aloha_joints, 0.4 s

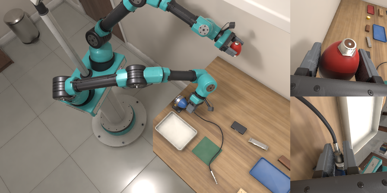R joints -25 80 46 -40 101 60, 733 -9 63, -28 -61 -74, -26 -70 67, 18. L joints -3 39 73 21 1 137, 871 279 327, 92 -18 -35, -20 -98 -1, 60. Camera 952 -579 1396, -33 36 -87, 89 42 -16
[-0.047, 0.684, 1.277, 0.374, 0.017, 2.383, 0.64, -0.432, 1.403, 0.805, -0.703, 1.761, 1.045, 0.19]

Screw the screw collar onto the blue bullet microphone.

[-0.047, 0.683, 1.277, 0.377, 0.017, 2.380, 0.54, -0.433, 1.458, 0.736, -0.764, 1.862, 1.030, 0.00]
